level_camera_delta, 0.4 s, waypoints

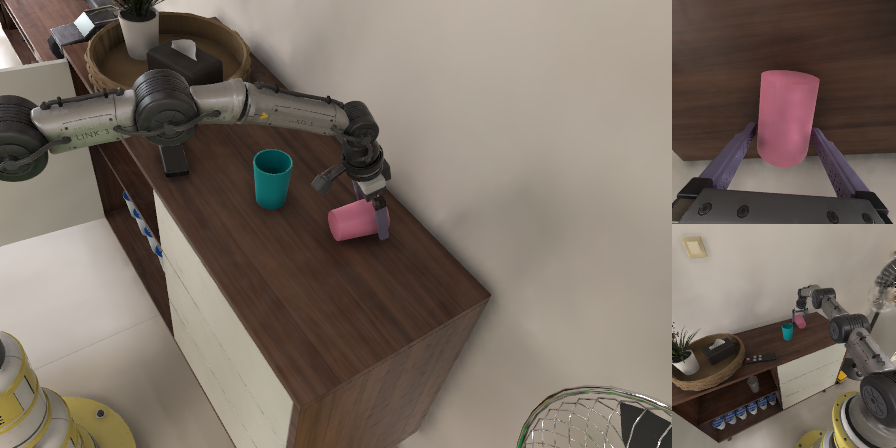R 166 767 751, 27 95 12, -41 0 91, 80. Camera 1089, 9 72 68, 99 -13 0

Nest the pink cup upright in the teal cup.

R502503501500500500500
